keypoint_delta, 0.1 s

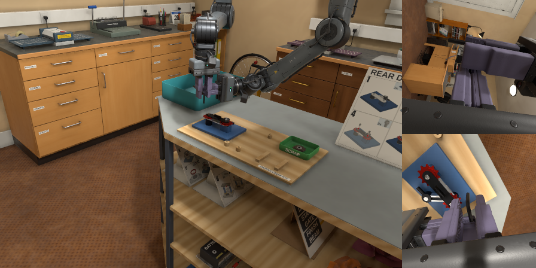R 23 382 1050, 0 100 -1, -91 0 -42, 22. L 15 381 1082, -91 0 -41, 0 -100 0, 5. Base. Camera 1409, 2 46 89, 100 -4 0

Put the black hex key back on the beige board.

R500496500500500500500500500 L500500500500504500500495500 B500500500
